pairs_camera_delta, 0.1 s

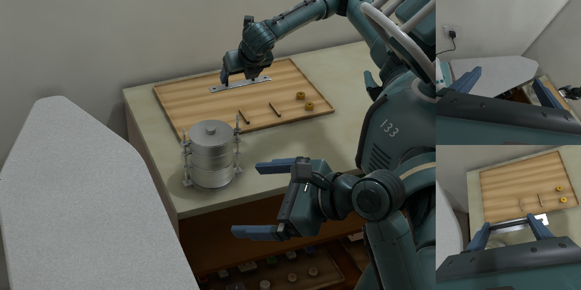R 56 -178 1846, -19 31 93, 94 -23 26, 78. L 55 84 1128, -80 7 59, 33 -77 54, 110. Base. Camera 1199, -2 -80 -60

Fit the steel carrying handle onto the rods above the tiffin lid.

R: position x=-21 y=+27 z=-43 rotation rx=-0.1 ry=+0.1 rz=+0.0 grip=-10 | L: position x=+0 y=+0 z=+0 | base forward=+0 left=+0 turn_left=+0.0
